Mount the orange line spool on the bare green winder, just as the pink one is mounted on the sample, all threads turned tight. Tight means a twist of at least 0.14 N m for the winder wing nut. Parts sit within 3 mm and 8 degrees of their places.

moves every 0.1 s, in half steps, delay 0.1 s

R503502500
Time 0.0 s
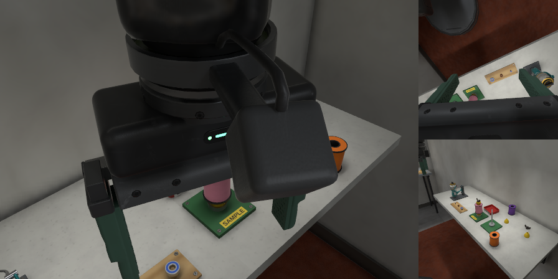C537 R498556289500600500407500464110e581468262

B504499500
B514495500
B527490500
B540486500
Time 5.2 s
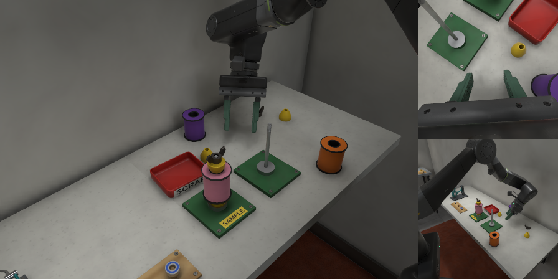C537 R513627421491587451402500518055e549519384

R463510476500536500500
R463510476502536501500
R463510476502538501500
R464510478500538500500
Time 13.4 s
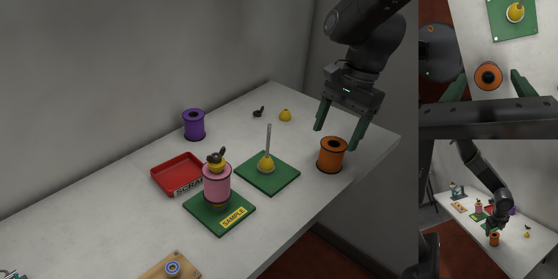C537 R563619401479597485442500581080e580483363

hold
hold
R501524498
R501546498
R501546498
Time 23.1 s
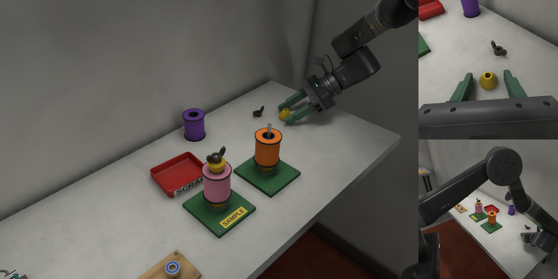C537 R545636451419557491489500599055e592525404

hold
hold
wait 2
R498500499500500500490
hold
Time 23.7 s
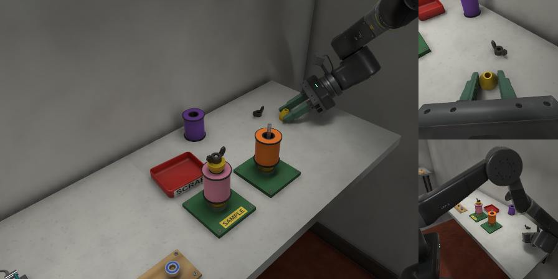C537 R545637451418557491489500599033e592525404

hold
R501500498
hold
hold
R501500498
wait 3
R501490498501500484500
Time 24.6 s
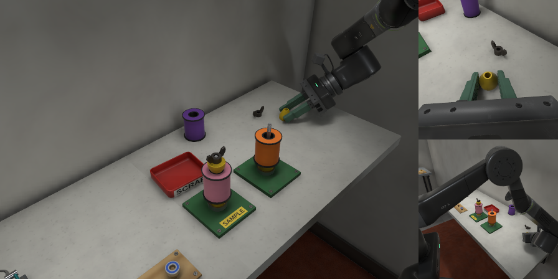C537 R545636452418557491489500599033e592525404

R502480497505500469500
R502474494505500465500
R502478494504500463500
R502482494504500463500
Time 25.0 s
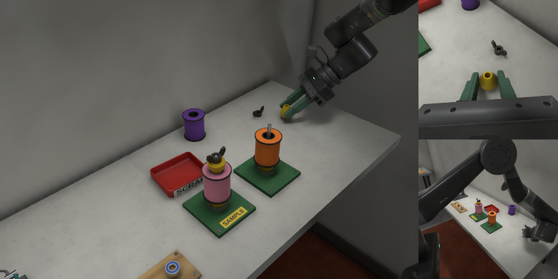C537 R546633451430571493490500599033e588516399

R504486491504500463500
R505488489504500463500
R508490486505500462500
R509494484505500462500
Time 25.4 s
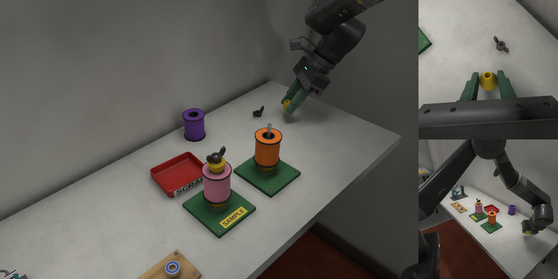C537 R547629450452588495490500599033e580508391

R509496484504500463500
R510498482504500463500
R511500478504500463500
R510504475504500463500
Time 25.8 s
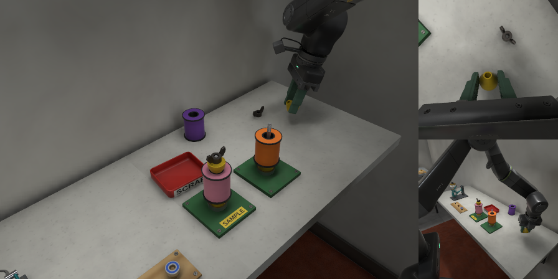C537 R549628446478598497490500599033e572504384

R513508475504500463500
R513510475505500465500
R512512472505500465500
R512510472504500463500
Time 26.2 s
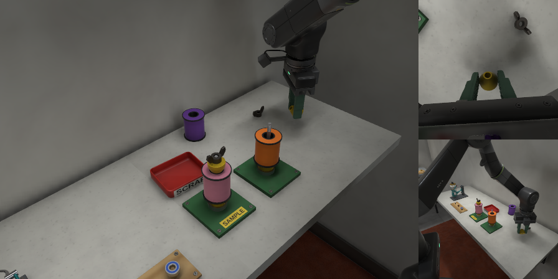C537 R551629441506600500490500599033e564503380

R514510473504500463500
R516512474504500463500
R512512476504500463500
R509516480504500463500
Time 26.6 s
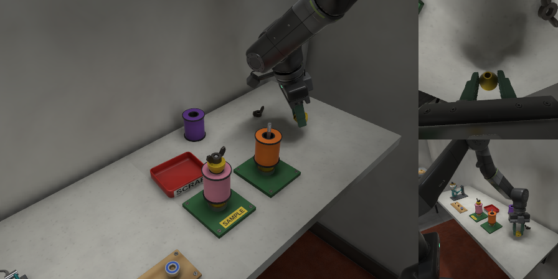C537 R554631436533594503490500599033e556506378

R509518487504500466500
R507520493503498468500
R505520493503500471500
R503514495504500481500
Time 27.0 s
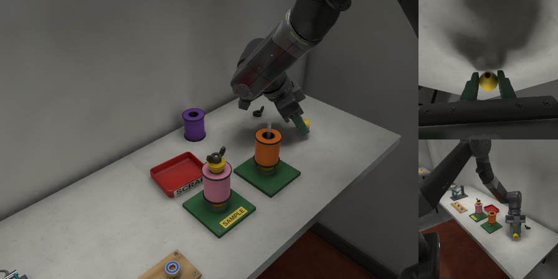C537 R555634433556582506489500599033e547515378

R502508497501500491521
hold
R503502500
hold
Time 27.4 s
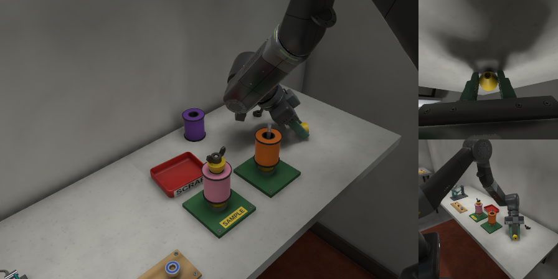C537 R555636432564576507490500599033e543520379

hold
hold
hold
hold
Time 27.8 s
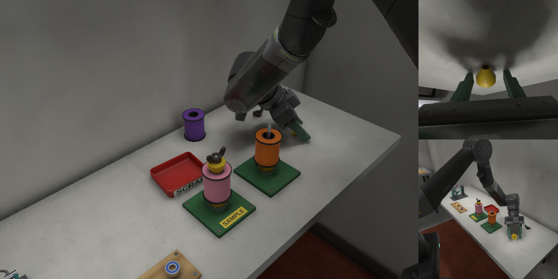C537 R556636432564577507490500599054e543520379

hold
hold
hold
R500500497500506514500
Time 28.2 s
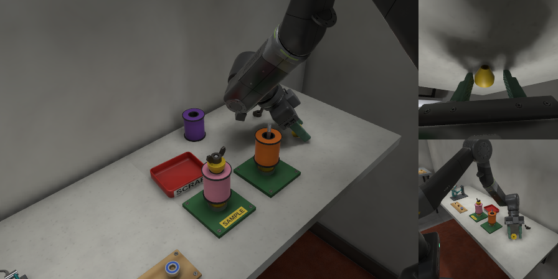C537 R556636432564577507490500599054e543520379

R499500494498510530500
R499500494497512535500
R500500493497514535500
R499500494500514534500
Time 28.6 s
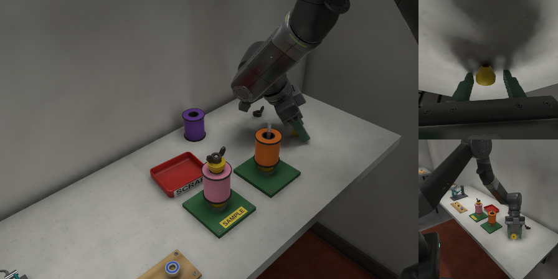C537 R555636432550587502496500600054e548514379

R499500494502512536500
R499500494502510536500
R500500497502508536500
R497500498502504536500
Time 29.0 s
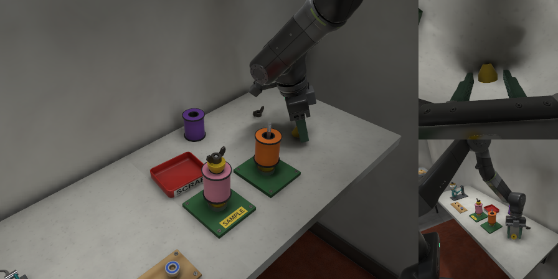C537 R555636431525597499506499600054e557507379

R498502499501502537500
R498502499502500538500
R498502499504500537500
R498500499503500534500
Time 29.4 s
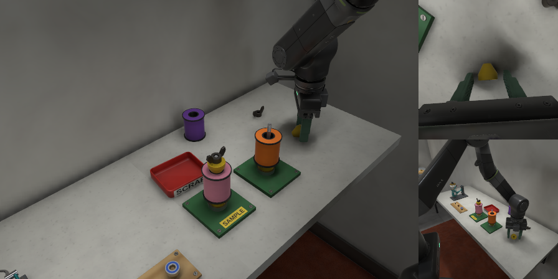C537 R554637431497600500508500600054e565502379

R498500499501500530500
R498502499501500520500
R500502500500500510500
R500500497
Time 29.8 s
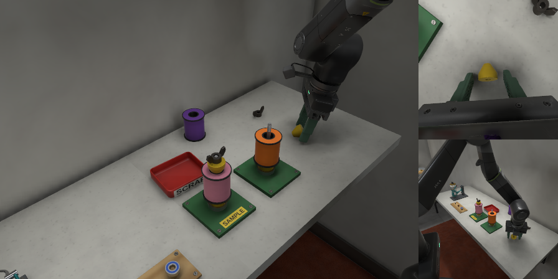C537 R553636431476597502508500600054e572500381

hold
hold
R501502498500500500472
hold
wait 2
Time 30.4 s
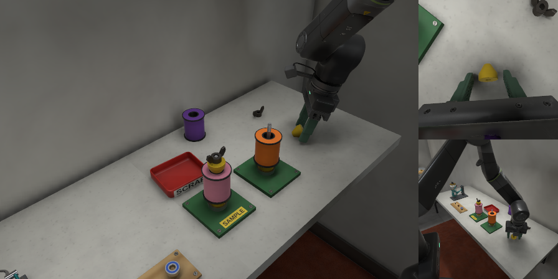C537 R553636431475597502508500600054e573500382

hold
hold
hold
hold
R497474493499498487490
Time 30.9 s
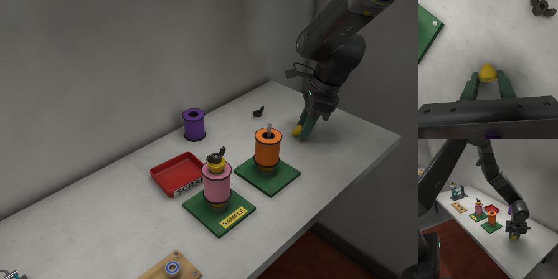C537 R553637431475597502508500600033e573500382

R492446484500496473500
R479440468500494466500
R471446458498494464500
R468448455498494464500
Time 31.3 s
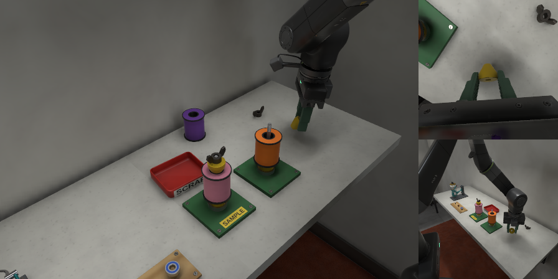C537 R550626426494600500504500600033e568495373

R467448453498494464500
R466448451501494464500
R467448453501494464500
R467448453500494466500
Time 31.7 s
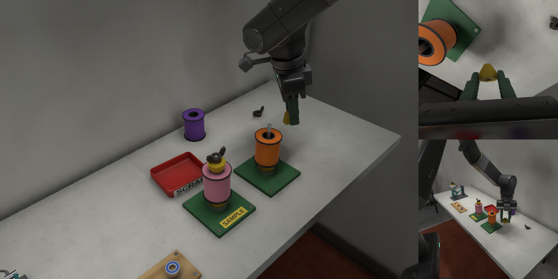C537 R542614416522598501500499600033e560490361

R467448453500494466500
R467448453501494464500
R466448454501494464500
R469450454501494464500
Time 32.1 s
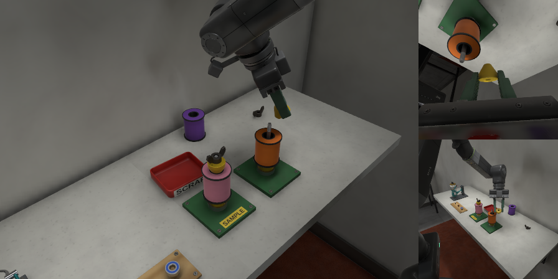C537 R535602405547588503495499600033e552489352

R472456456501494464500
R479484468501494467500
R488512479502496472500
R497516490500498483500
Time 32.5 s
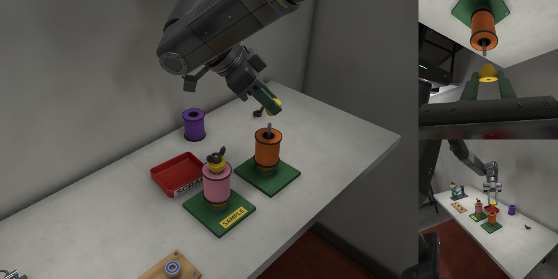C537 R529595397568573507490500599033e542493346

hold
R504502498500500500500
hold
R503504500
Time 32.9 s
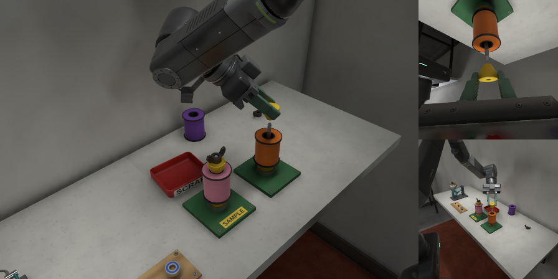C537 R528596397572569507490500599033e538497346

R503510500
R503518500
R503524500
R503526500
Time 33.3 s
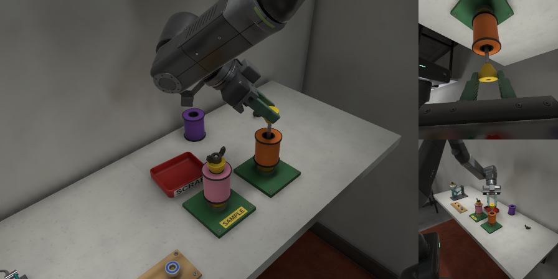C537 R528599397572569507490500599033e537498347

R503534500
R504540498
R504534498
R501524498
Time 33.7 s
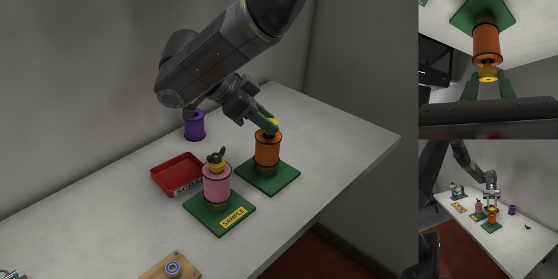C537 R529607397572569507490500599033e534501348

R501514498
R503508500500500500521
hold
hold
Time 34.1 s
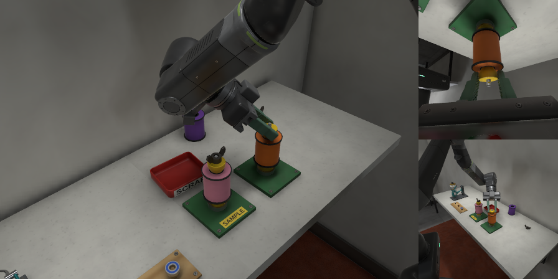C537 R528609397572569507490500599033e533503349

hold
hold
hold
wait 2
R517488504499492512500
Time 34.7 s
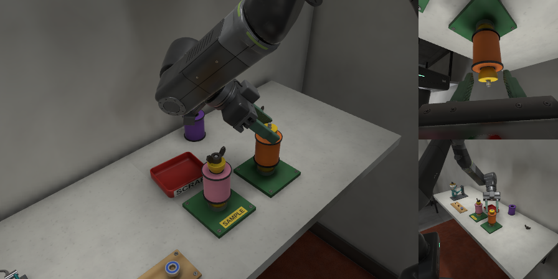C537 R529609397572569507490500599054e533503349

R534482511498482520500
R558504519497480525500
R570534529494478525500
R563544542493478527500
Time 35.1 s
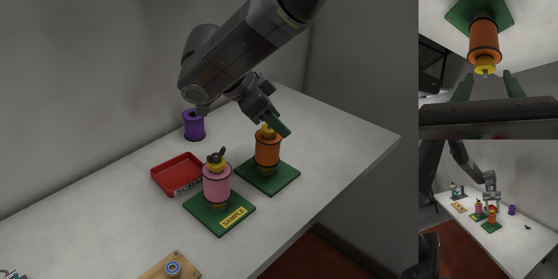C537 R535608399561578513479500598054e542495348

R546542552492478529500
R520536565490476528500
R495530580489476526500
R478526587490478525500
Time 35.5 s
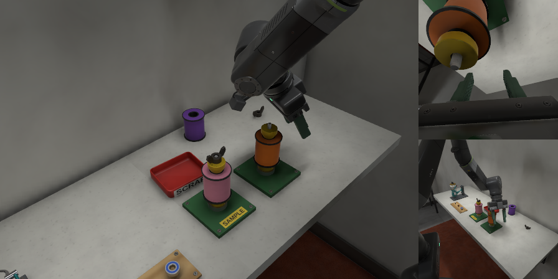C537 R545617411541589517462500593054e551492356

R468524590488478524500
R464522590488478524500
R467522589486478524500
R467522589484478523500
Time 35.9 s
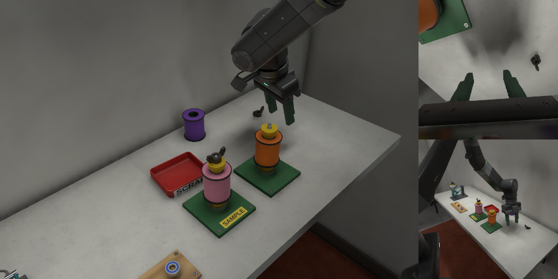C537 R538623431522597513447500585054e553499368

R467522589485478521500
R468520580486480520500
R473516569489484516500
R485510538493490510500
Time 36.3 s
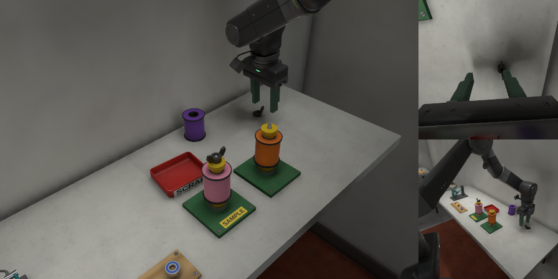C537 R531627451505600503434501575054e555511382

R496504509
R501498498
hold
hold
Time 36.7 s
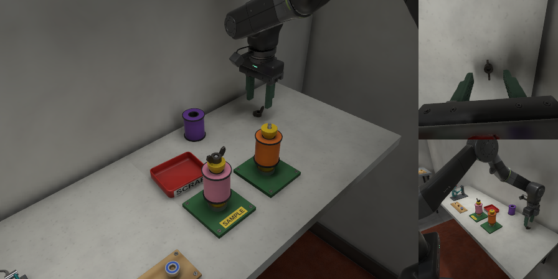C537 R529628456500600500431500572054e555516386

hold
R501524498
R501546498
R501548498
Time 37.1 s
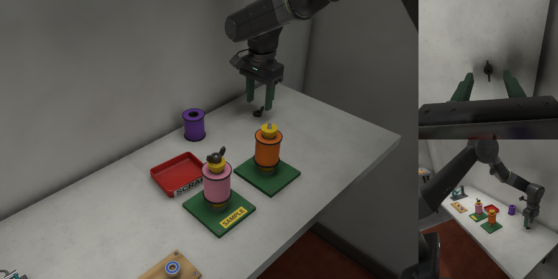C537 R529632456500600500431500572054e555517386

R500534500
R501520498
R501510498
hold
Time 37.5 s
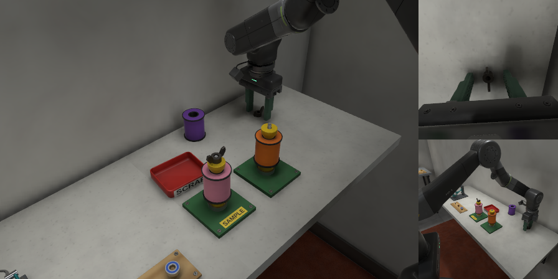C537 R529638456500600500431500572054e553522388

hold
R501500498500500500460
R501500498500500500460
R501500498500500500460
hold
R501500498500500500469
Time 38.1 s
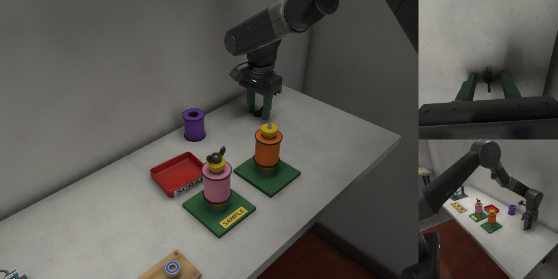C537 R529639456500600500431500572032e553522388

hold
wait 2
R503500500502500501492
hold
R501500498
